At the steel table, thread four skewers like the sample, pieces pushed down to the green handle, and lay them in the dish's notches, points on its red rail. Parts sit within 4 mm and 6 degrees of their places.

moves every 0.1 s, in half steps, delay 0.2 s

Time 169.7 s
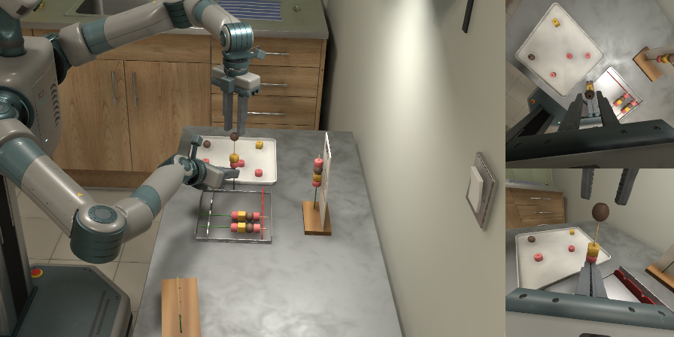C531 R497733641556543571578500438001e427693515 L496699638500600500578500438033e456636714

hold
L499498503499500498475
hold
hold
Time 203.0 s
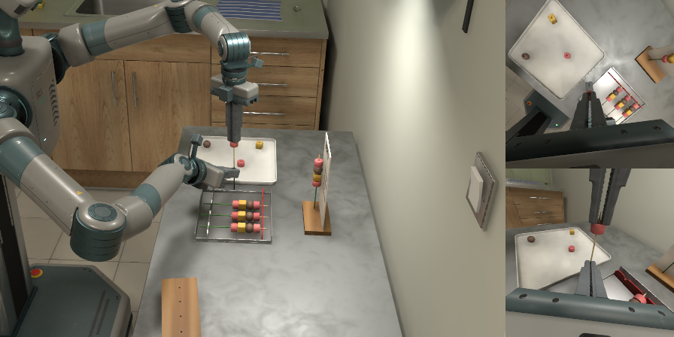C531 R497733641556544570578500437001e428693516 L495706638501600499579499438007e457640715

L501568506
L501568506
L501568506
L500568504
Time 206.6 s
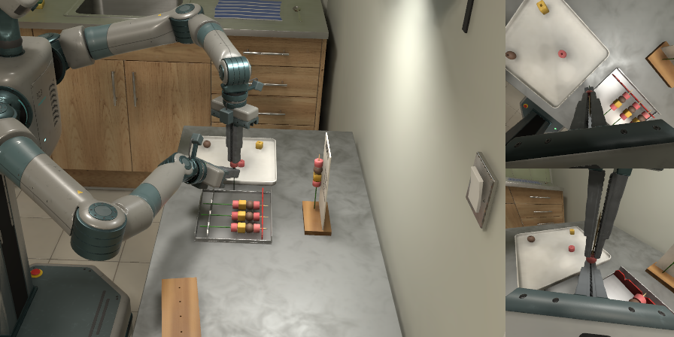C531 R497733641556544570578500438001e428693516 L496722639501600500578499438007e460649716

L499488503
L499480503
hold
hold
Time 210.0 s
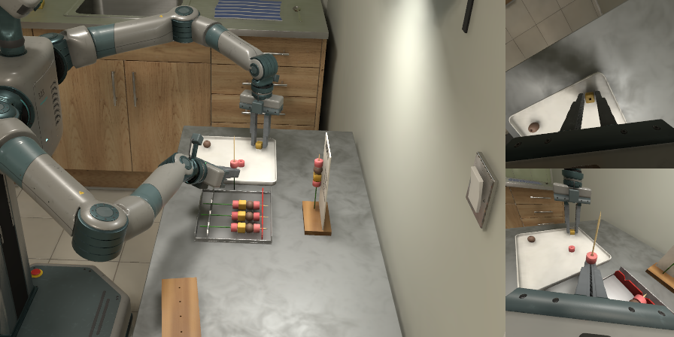C531 R497733641556544570578500438001e428693516 L515744701500600500594500466028e451663756

hold
L498500501500500500497
L498500501500500500496
hold
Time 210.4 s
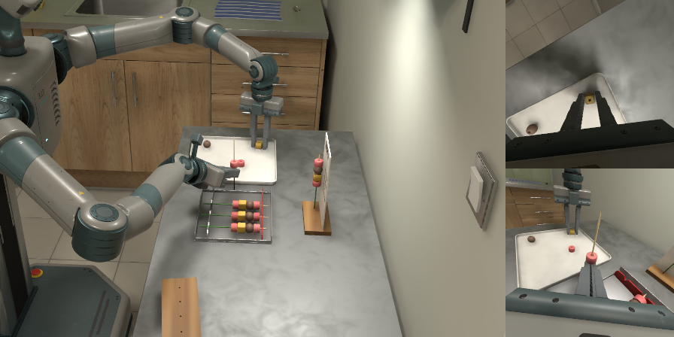C531 R497733641556544570578500438001e428693516 L515745701500600500594500466028e451663756

L497498499499500498497
hold
L498498501500500500497
hold
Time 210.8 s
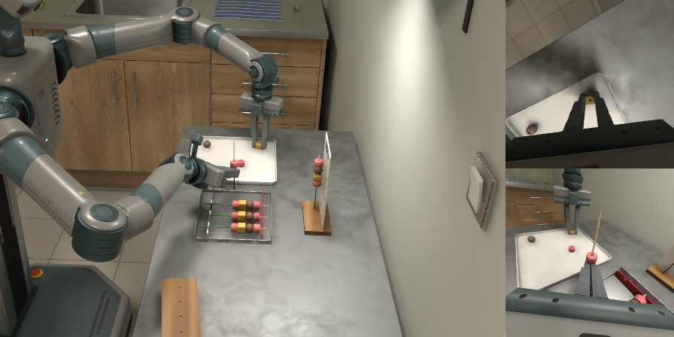C531 R497733641556544570578500438001e428693516 L515745701500600500594500465021e451663756

hold
hold
hold
L497482499
L496456497500504500500e501476493
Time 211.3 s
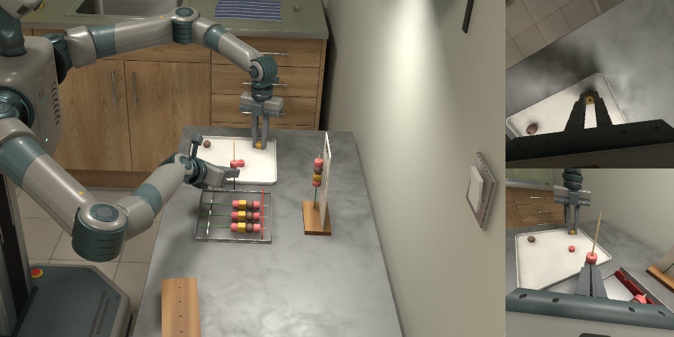C531 R497733641556544570578500438001e428693516 L515745701500600500594500466018e451663756

L495424485499508498500e501458488
L486404462500514500500
L478398435500516500500
L470406410500516500500
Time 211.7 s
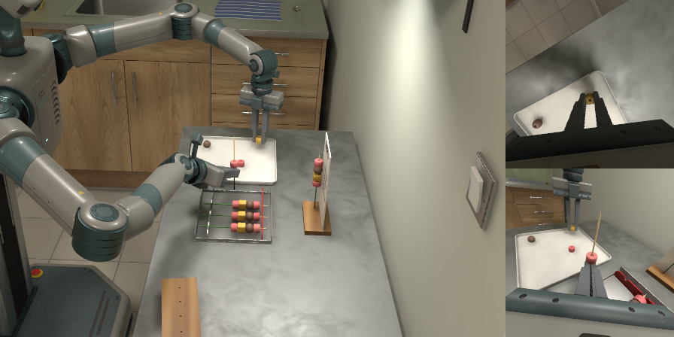C531 R497733641556544570578500438001e428693516 L515738700500600500593500463018e451660756

L466416396500516500500
L464422388500516500500e518456428
L463424387500516500500e517454422
L463424387500514500500
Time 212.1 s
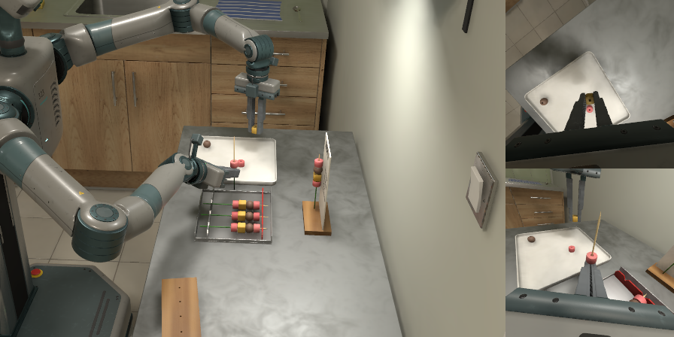C531 R497733641556544570578500438001e428693516 L511722686500600500589500455018e452652750

L463424387500514500500
L463424387498514501500
L463428387498516501500
L463436387500516500500e506466405
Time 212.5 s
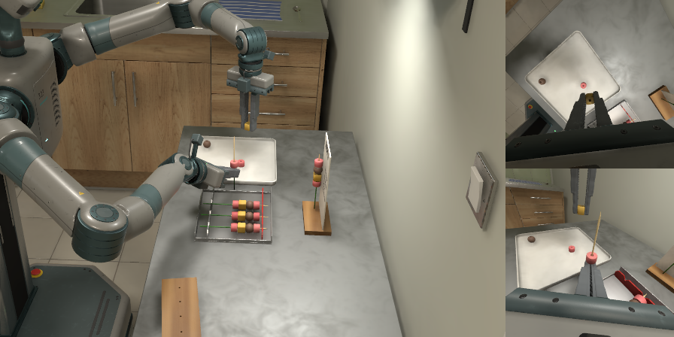C531 R497733641556544570578500438001e428693516 L505710667500600500585500447018e455644738

L465450395500514500500e503470409
L469464408500512500500
L476480434
L486490462
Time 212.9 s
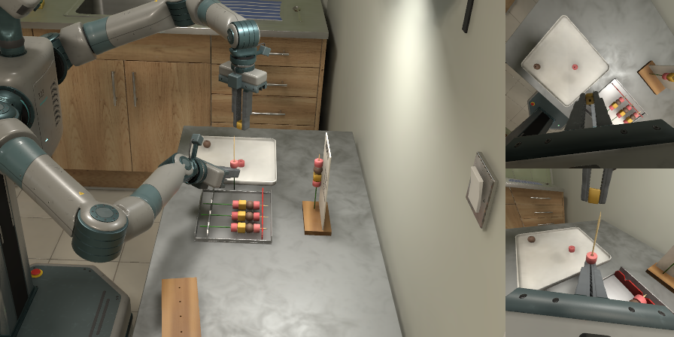C531 R497733641556544571578500438001e428693516 L500700648500600500580500440018e456638723

hold
hold
hold
L493500495
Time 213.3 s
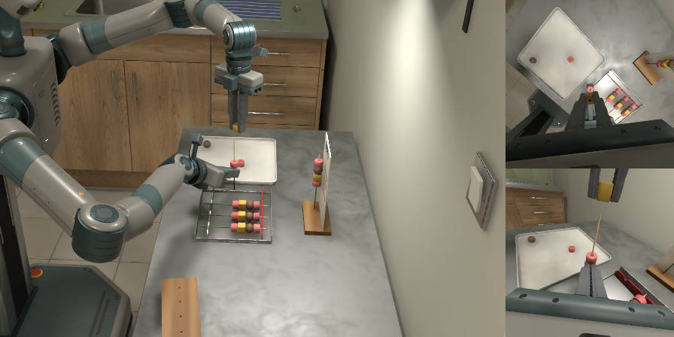C531 R497733641556544571578500438001e428693516 L497698641500600500579500438018e456636716

L487502488
L484504486500502500500
L487508488
L493516495
L496522500
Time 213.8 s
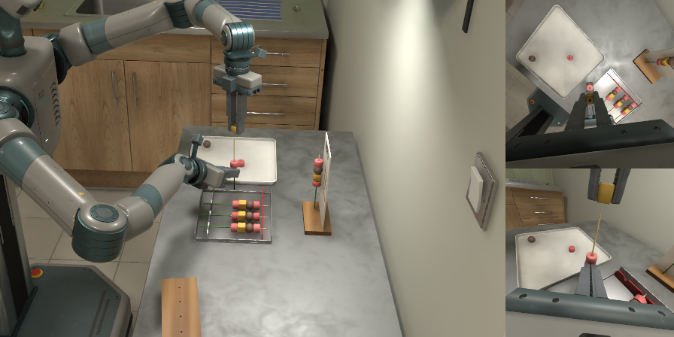C531 R497733641556544571578500438001e428693516 L496699640500600500579500438018e456636715

L496528502
L497528504
L499520503
L499510503
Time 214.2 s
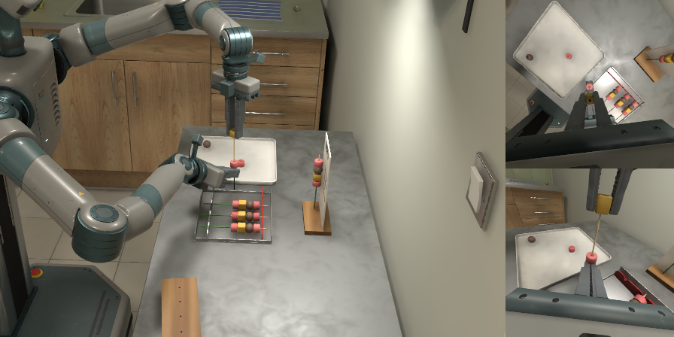C531 R497733641556544571578500438001e428693516 L496702639500600500578500438018e457638714

hold
hold
L498500501500500500511
L498500501
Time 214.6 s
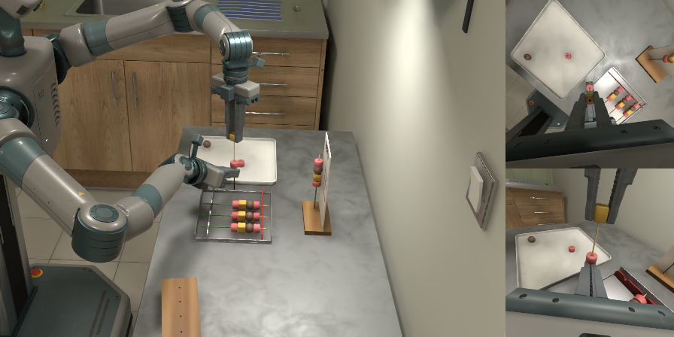C531 R497733641556544571578500438001e428693516 L495705639500600500578500438018e457639715

hold
hold
L496486502
L496464502
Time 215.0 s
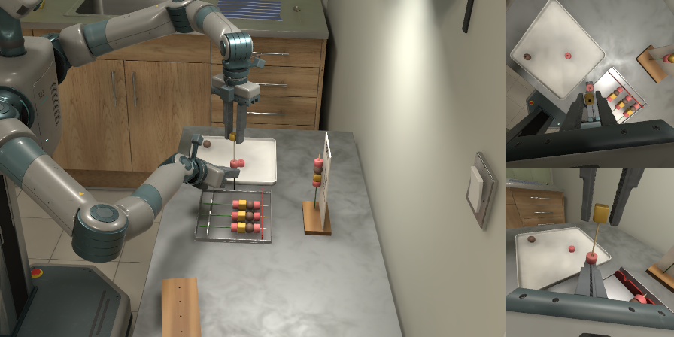C531 R497733641556544571578500438001e428693516 L496705639500600500578500438029e457640715

L496456502
L498464501
hold
hold
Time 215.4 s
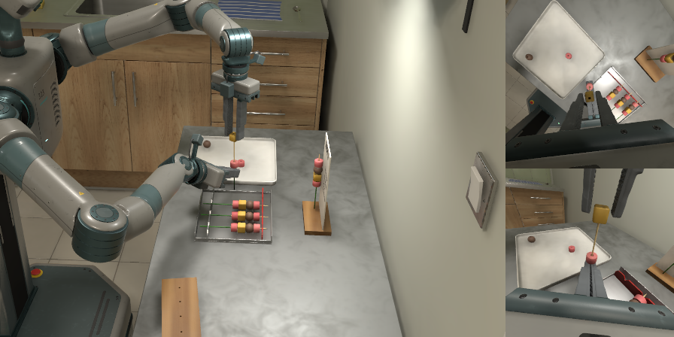C531 R497733641556544571578500438001e428693516 L495701639500600500578500438029e456638714

hold
L497498504499500498479
hold
hold
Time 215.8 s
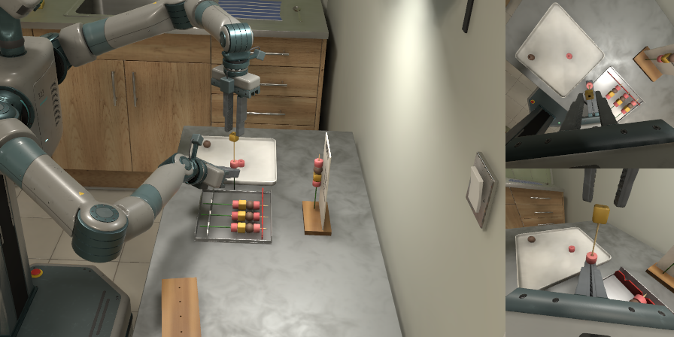C531 R497733641556544571578500438001e428693516 L495699638500600500578500438029e456637714

hold
L498502501
L498514501e503506496
L498528501e505514497
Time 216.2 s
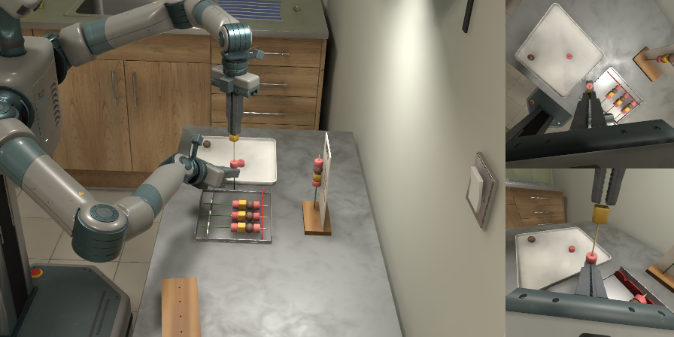C531 R497733641556544570578500438001e428693516 L495699639500600500578500438007e456637714

L499536503e506518499
L497542504
L500546504
L500548504
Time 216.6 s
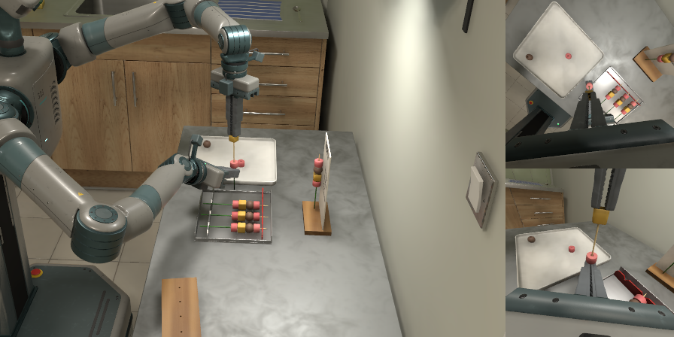C531 R497733641556543571578500438001e428694516 L495701638501600500578499438007e456637715

L502550504
L502552504502500504500
L501554506
L501556506
